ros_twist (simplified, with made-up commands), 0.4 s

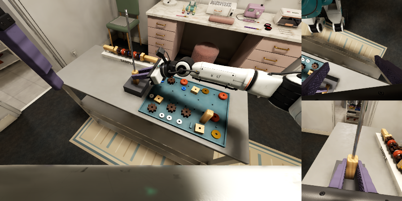R 582 77 855, 37 79 -49, 91 -42 0, 27. L 300 270 1084, 0 0 -100, -11 99 0, 128. Camera 142 0 1258, 57 0 -82, 0 -100 0

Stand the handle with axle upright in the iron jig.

right_twist: {linear: {x: 0.000, y: 0.001, z: -0.043}, angular: {x: 0.00, y: 0.00, z: 0.00}}
right_gripper: {position: 0.000}
left_twist: {linear: {x: 0.000, y: 0.000, z: 0.000}, angular: {x: 0.00, y: 0.00, z: 0.00}}
left_gripper: {position: 0.128}
